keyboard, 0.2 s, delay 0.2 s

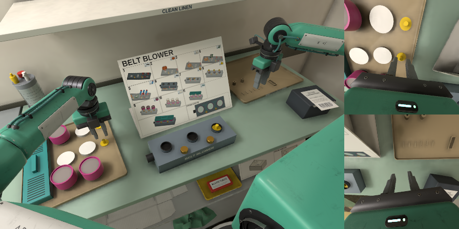R 336 490 662, 0 100 -1, 83 0 56, 34. L -284 554 472, 0 100 0, 92 -1 40, 24. Base. Camera 610, -3 70 71, 100 4 0

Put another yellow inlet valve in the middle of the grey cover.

-
